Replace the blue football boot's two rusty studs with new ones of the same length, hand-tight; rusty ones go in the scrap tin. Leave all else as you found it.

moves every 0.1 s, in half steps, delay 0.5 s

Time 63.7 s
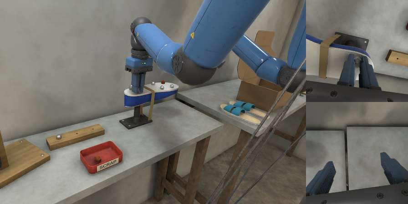C523 R572561491480588544568480571094e616531395 L493568429500600500420500440015e526521357

L500500500500604500500
L500500500500604500500
L500500500500604500500
L500500500500606500500
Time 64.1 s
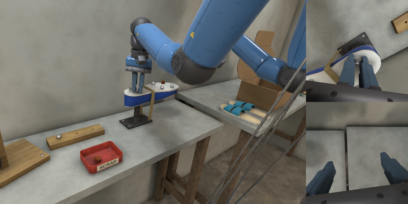C523 R572561491480588544568480571094e616531395 L493568429500600500401500516015e526521357

L500500500500606500500
L500500500500606500500
L500500500500604500500
L500500500500604500500
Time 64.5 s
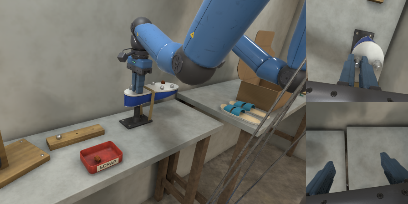C523 R572561491480588544568480571094e616531395 L493568429500600500443500582015e526521357

L500500500500598500511
L500500500500560500500
L500500500500520500500
hold
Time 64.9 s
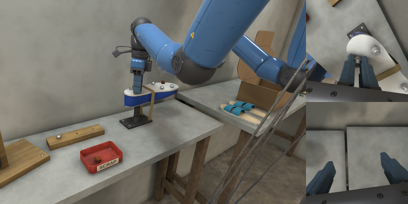C523 R572561491480588544568480571094e616531395 L493568429500600500521500598015e526521357

L500500500500500500500
hold
L500498500500492500500
L500498500500456500500
